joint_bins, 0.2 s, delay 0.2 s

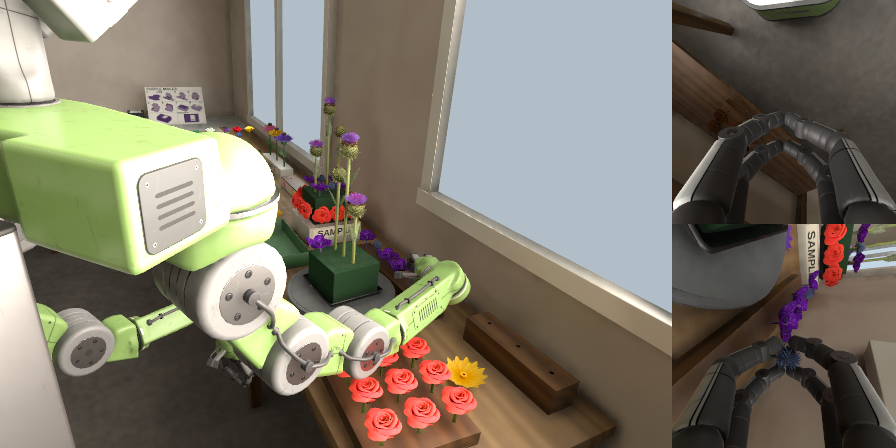R joints 21 31 21 44 74 -66 -47, 794 -290 949, 81 43 -41, 36 19 91, 7, tips 18 -10 146, 18 13 147, -18 9 146, -18 -7 147. L joints -15 -22 57 51 36 -90 -53, 466 55 703, 13 -19 -97, 6 98 -19, 0, tips 18 7 146, 18 -6 146, -18 -7 146, -18 6 146. Torso joints 693. Base. Camera -257 -477 1530, 85 35 -40, 40 -92 4

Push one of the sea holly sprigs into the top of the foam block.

128 128 128 128 128 128 129 0 128 128 128 128 128 128 128 128 128 128 128 128 128 128 128 128 128 128 128 0 128 128 128 128 128 128 128 128 128 128 128 128 128 128 128 128
